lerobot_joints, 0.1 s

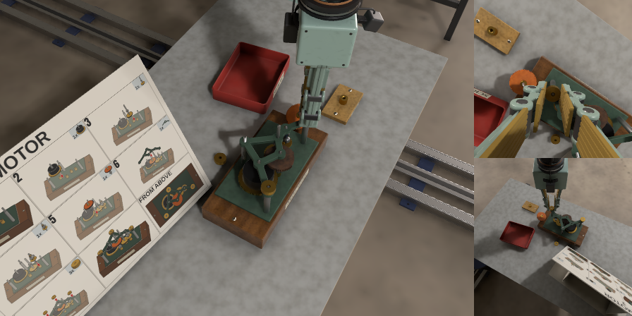R joints -29 41 100 0 38 -87, 722 382 144, 0 0 -100, 90 43 0, 23. Torso joints 155. Camera 1309 573 834, -50 -30 -81, -51 86 0
{"j1.pos": -28.8, "j2.pos": 41.2, "j3.pos": 100.3, "j4.pos": 0.3, "j5.pos": 38.4, "j6.pos": -86.9, "grip.pos": 13, "t1.pos": 155.4}

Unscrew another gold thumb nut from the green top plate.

{"j1.pos": -28.8, "j2.pos": 41.3, "j3.pos": 100.2, "j4.pos": 0.3, "j5.pos": 38.5, "j6.pos": -105.0, "grip.pos": 19, "t1.pos": 155.5}
